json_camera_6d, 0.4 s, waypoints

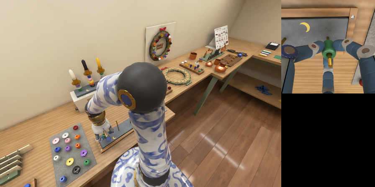R -210 242 635, -6 72 69, -99 4 -13, 16, tips 0 -15 145, 15 8 146, -14 8 146. Base. Camera 683, 0 -72 -69
{"arm": {"position": [-0.210, 0.242, 0.635], "rotation": [0.122, 0.692, -0.712, -0.991, 0.041, -0.130], "gripper": 0.016, "thumb": [0.000, -0.015, 0.145], "index": [0.015, 0.008, 0.146], "middle": [-0.014, 0.008, 0.146]}, "base": [0.000, 0.000, 0.000]}

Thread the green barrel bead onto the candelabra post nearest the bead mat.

{"arm": {"position": [-0.210, 0.260, 0.651], "rotation": [0.121, 0.694, -0.710, -0.991, 0.040, -0.130], "gripper": 0.023, "thumb": [0.000, 0.011, 0.129], "index": [-0.021, -0.011, 0.115], "middle": [0.023, -0.010, 0.115]}, "base": [0.000, 0.000, 0.000]}
